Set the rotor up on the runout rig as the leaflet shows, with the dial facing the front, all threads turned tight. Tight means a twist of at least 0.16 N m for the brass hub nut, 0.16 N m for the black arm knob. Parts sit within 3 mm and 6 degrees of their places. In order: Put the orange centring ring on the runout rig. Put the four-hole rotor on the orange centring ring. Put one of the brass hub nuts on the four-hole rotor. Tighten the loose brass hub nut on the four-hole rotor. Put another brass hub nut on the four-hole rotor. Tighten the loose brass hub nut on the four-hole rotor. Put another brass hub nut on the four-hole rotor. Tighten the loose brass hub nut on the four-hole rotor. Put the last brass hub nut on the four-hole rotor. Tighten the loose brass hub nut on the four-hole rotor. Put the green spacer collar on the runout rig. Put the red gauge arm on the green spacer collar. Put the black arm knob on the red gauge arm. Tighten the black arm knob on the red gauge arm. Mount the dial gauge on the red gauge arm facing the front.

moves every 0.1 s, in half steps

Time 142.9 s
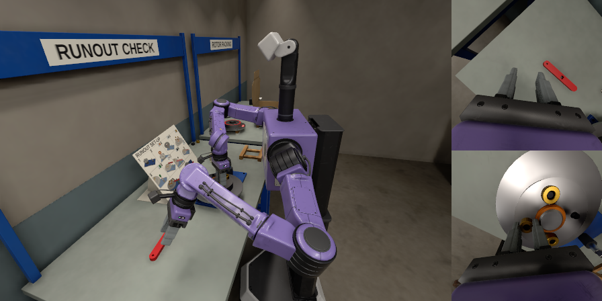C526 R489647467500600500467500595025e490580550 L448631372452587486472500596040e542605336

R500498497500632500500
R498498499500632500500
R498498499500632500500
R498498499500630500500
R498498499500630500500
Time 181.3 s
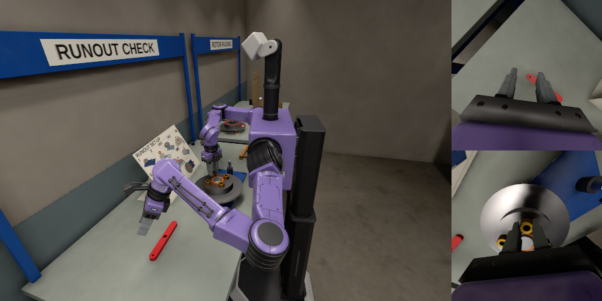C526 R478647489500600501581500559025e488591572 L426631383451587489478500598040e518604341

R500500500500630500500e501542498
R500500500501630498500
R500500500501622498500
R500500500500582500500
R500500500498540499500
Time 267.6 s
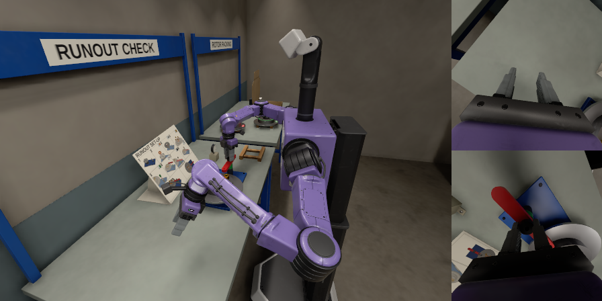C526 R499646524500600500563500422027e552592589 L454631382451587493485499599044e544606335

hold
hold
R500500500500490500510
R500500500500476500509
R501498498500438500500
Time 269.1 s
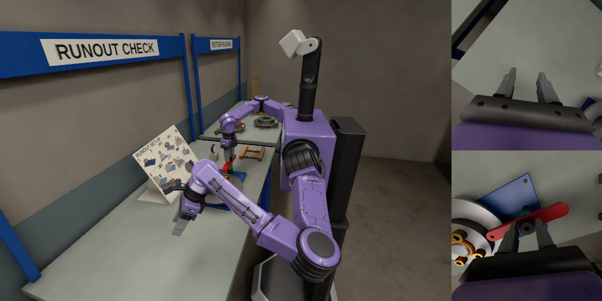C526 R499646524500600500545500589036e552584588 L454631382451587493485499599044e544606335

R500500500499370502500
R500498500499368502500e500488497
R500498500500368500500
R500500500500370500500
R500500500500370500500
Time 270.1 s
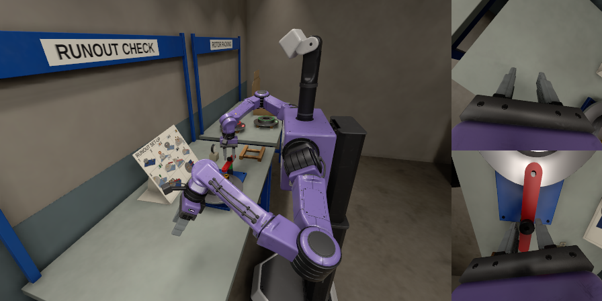C526 R499646524500600500400500496036e552577588 L454631382451587493485499599044e544606335

R500500500500370500500
R500498500500368500500
R500500500498368499500
R500500500500370500500
R500500500500378500500e500492497
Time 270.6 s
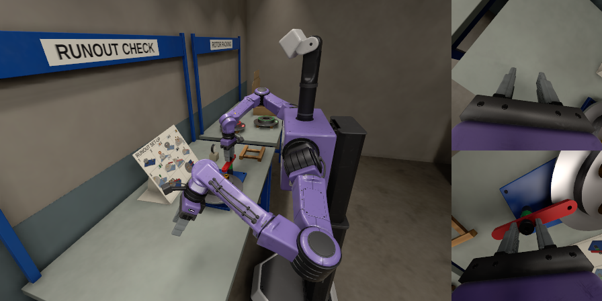C526 R499646524500600500454500411036e552573586 L454631382451587493485499599044e544606335

R502500501500416500500
hold
R500498500500490500500
hold
hold
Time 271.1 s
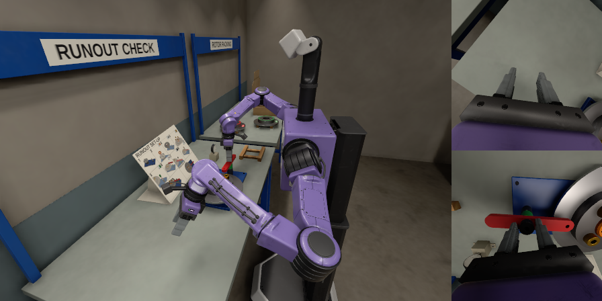C526 R499646524500600500489500401036e552573586 L454631382451587493485499599044e544606335

R500500500500508500483
R500500500500524500500
R500500500500560500500
R500500500500598500500
R500500500500622500500
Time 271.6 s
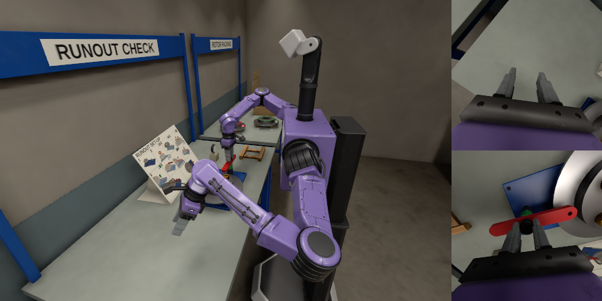C526 R499646524500600500449500414027e552573587 L454631382451587493485499599044e544606335

R500500500500630500500
R500500500500630500500
R500500500500630500500e502522507
R500500500500630500500
R500500500500630500500
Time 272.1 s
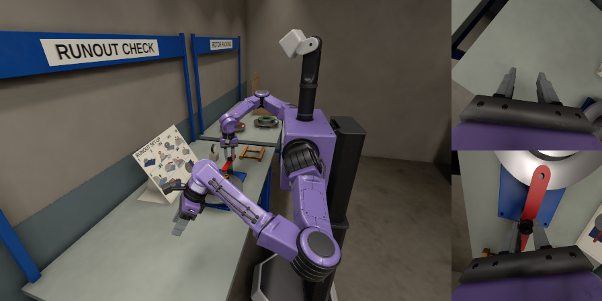C526 R499646524500600500400500501027e552577588 L454631382451587493485499599044e544606335

R500500500500632500500
R500500500500632500500
R500500500500630500500
R500500500500630500500
R500500500500630500500
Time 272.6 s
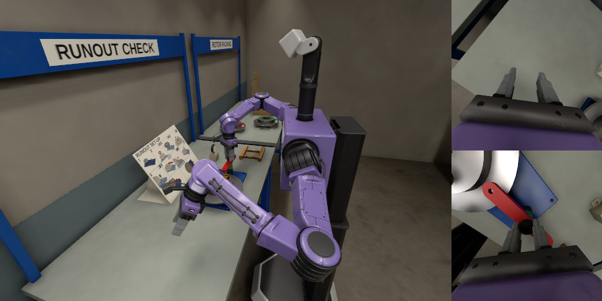C526 R499646524499600500450500587027e552580588 L454631382451587493485499599044e544606335

R500500500500632500500e499520502
R500500500501630498500
R500500500500630500500
R500500500500630500500
R500500500500632500500
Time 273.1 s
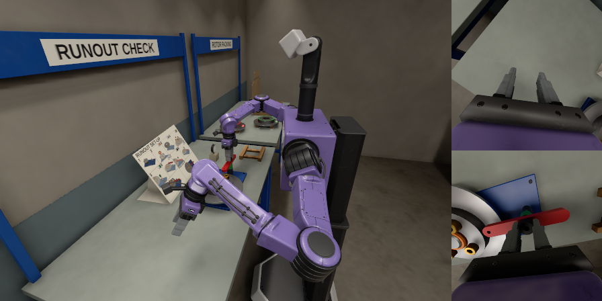C526 R499646524499600500550500587027e552584589 L454631382451587493485499599044e544606335

R500500500498632499500
R500500500498630499500e500524503
R500500500500630500500 Le499502502
R500500500500630500500
R500500500500630497500
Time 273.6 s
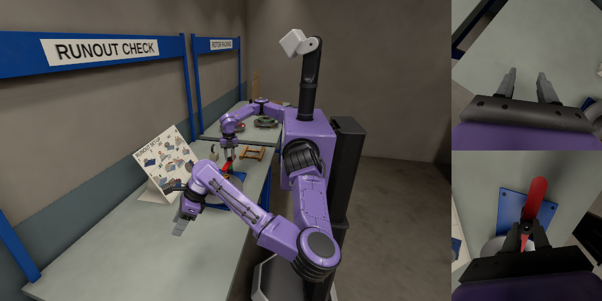C526 R499646524499600500600501500027e552589589 L454631382451587493485499599044e544607335

R500500500498630499500
R500500500498632499500
R500500500500624500500
R500500500498584499500
R500500500498540499500
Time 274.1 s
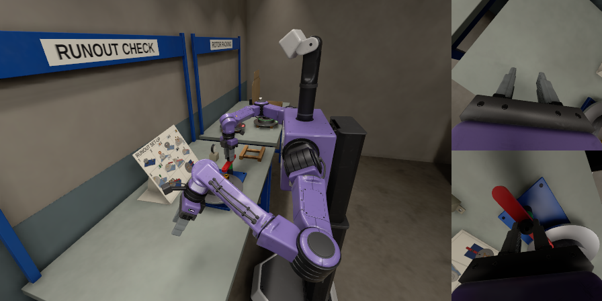C526 R499646524500600500564500423027e552593589 L454631382451587493485499599044e544607335

hold
hold
hold
R500500500500492500510
R500500500500476500509
R501500498498438499500
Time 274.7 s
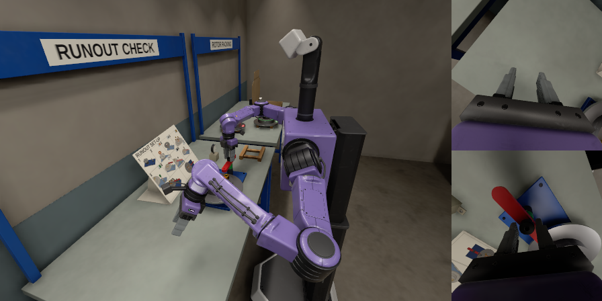C526 R499646524500600501567501426036e552593589 L454631382451587493485499599044e544607335

R501500498498402499500
R500500500500378500500
R500500500500372500500
R500500500500370500500
R500498500500370500500
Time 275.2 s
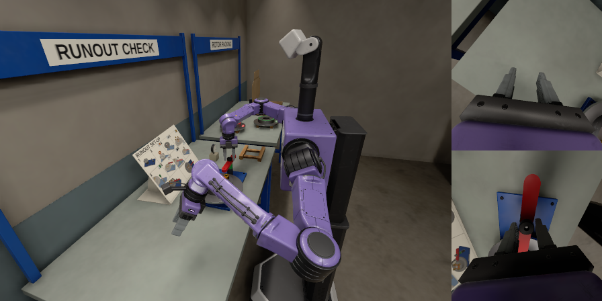C526 R499646524500600500600500506036e552588589 L454631382451587493485499599044e544607335

R500498500499370502500
R500500500499370502500
R500500500500370500500
R500500500500370500500e502490501
R500498500500370500500
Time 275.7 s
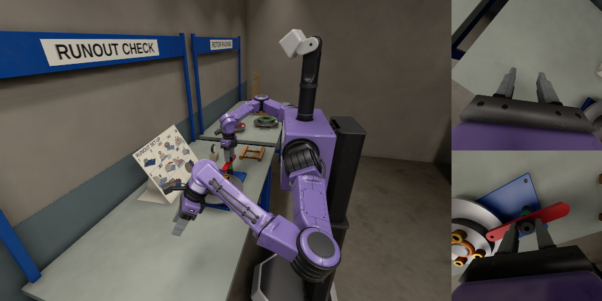C526 R499646524500600500545500589036e552584588 L454631382451587493485499599044e544607335

R502500501500370500500
R502500501500368500500
R500500500499368502500
R500500500498370499500
R500500500500370500500
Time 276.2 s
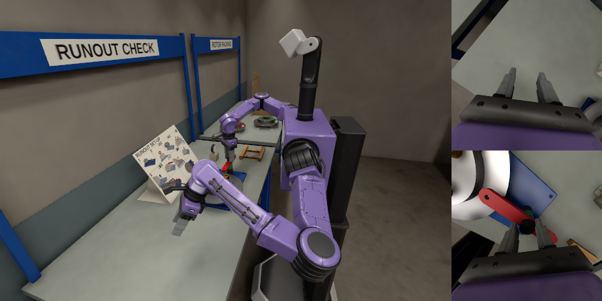C526 R499646524500600500446500584036e552580588 L454631382451587493485499599044e544607335

R500498500500370500500
R500498500499370502500e503492500
R500500500498370499500
R500500500500370500500
R499500502500370500500
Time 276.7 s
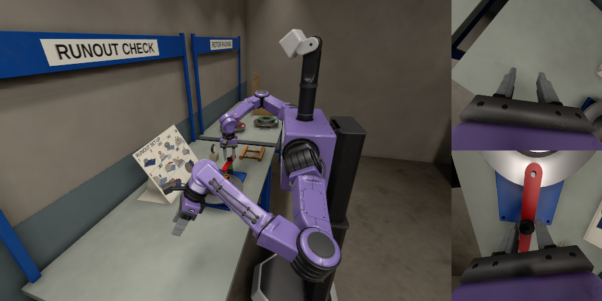C526 R499646524500600500400500496036e552577587 L454631382451587493485499599044e544607335

R500500500500370500500
R500500500500370500500
R500498500500368500500
R502500501500368500500e500492497
R500500500500376500500
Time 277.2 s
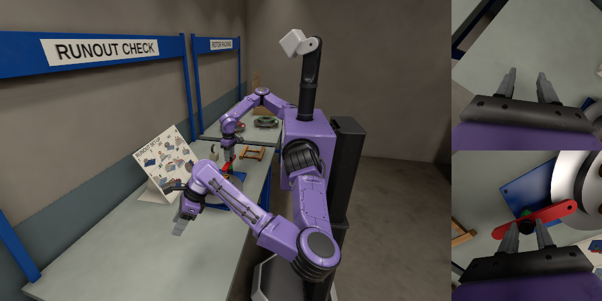C526 R499646524500600500454500411036e552573586 L454631382451587493485499599044e544607335

R500500500500416500500
hold
hold
hold
hold
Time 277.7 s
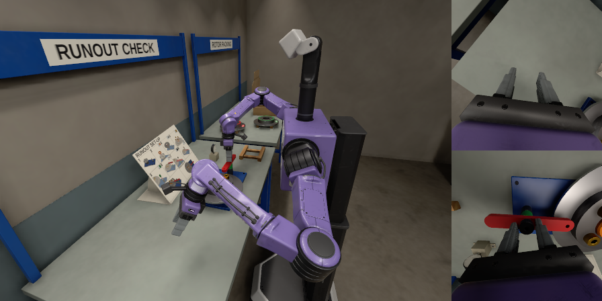C526 R499646524500600500489500401036e552573586 L454631382451587493485499599044e544607335

R500500500500510500483
R500500500500526500500
R500500500500564500500
R500500500500600500500
R500500500500622500500
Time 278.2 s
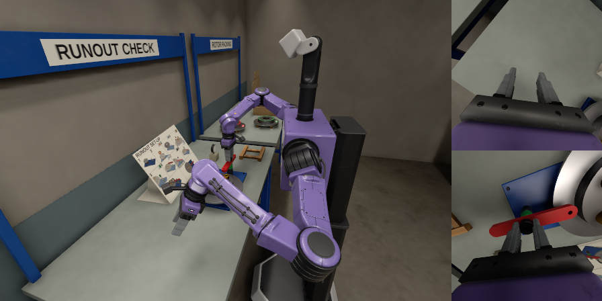C526 R499646524500600500447500415027e552573586 L454631382451587493485499599044e544607335

R500500500500628500500
R500500500500630500500e502522507
R500500500500630500500
R500500500500632500500
R500500500500632500500
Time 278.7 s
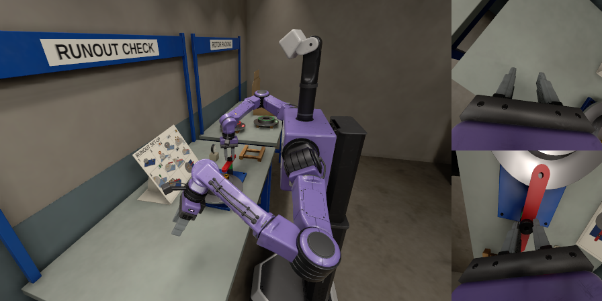C526 R499646524500600500400500503027e552577587 L454631382451587493485499599044e544607335

R500500500500632500500
R500500500500630500500
R500500500500630500500
R500500500500630500500
R500500500500630500500
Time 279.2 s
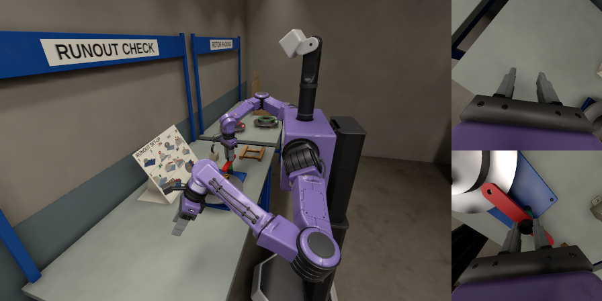C526 R499646524500600500452500588027e552580588 L454631382451587493485499599044e544607335

R500500500500630500500e499520502
R500500500500630500500
R500500500500632500500
R500500500500632500500
R500500500500630500500
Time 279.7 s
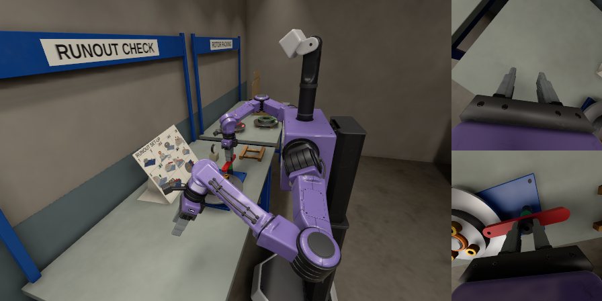C526 R499646524500600500552500586027e552584589 L454631382451587493485499599044e544607335

R500500500500630500500
R500500500500630500500e500524503
R500500500500632500500
R500500500500634500500
R500500500500634500500
